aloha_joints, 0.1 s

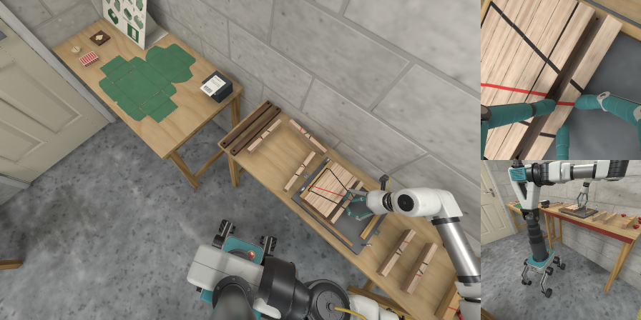R joints 84 91 -83 117 -81 75 -41, 413 -336 879, 11 25 -96, -40 -88 -27, 25, tips 0 -12 199, 19 12 200, -18 13 200. Torso joints 285. Base. Head 20 69. Camera 107 8 1784, 34 13 -93, 34 -94 -1
[1.470, 1.584, -1.440, 2.038, -1.422, 1.310, -0.715, 0.14, 0.000, -0.012, 0.199, 0.019, 0.012, 0.200, -0.018, 0.013, 0.200, 0.285, 0.000, 0.000, 0.000, 0.342, 1.197]

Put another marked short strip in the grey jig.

[1.470, 1.585, -1.440, 2.038, -1.422, 1.309, -0.715, 0.06, 0.000, 0.010, 0.191, 0.013, 0.000, 0.196, -0.013, 0.000, 0.196, 0.285, 0.000, 0.000, 0.000, 0.342, 1.197]
